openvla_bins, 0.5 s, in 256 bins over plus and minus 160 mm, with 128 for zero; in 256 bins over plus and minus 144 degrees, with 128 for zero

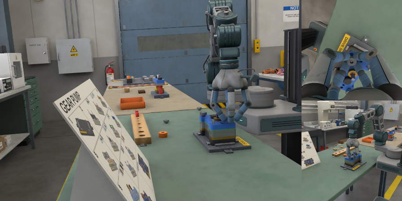R 264 53 990, 7 98 16, -98 4 19, 20, tips 0 -19 156, 19 0 158, 0 20 157, -20 0 157. Base. Camera 1177, -6 -99 -16

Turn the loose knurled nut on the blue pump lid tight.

128 128 128 132 183 137 8 128 127 128 129 128 129 128 129 129 127 128 128 128 128 128
